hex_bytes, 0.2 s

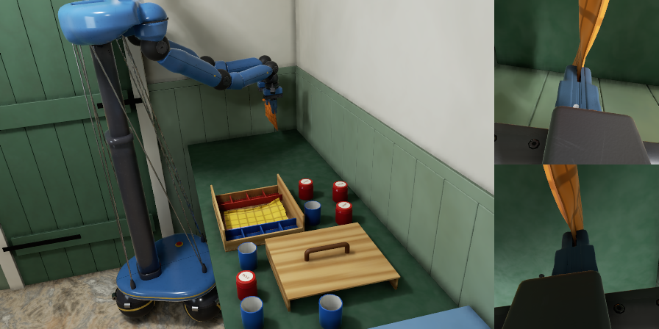R 89 715 2096, 3 100 -1, 99 -2 16, 2. L 63 715 2253, 2 100 0, -99 2 -16, 2. Base. Camera 955, -3 44 90, 100 8 0

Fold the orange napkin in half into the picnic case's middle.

79A74F8057937E48A6F4B88885080186C81F8A4F2C800800800
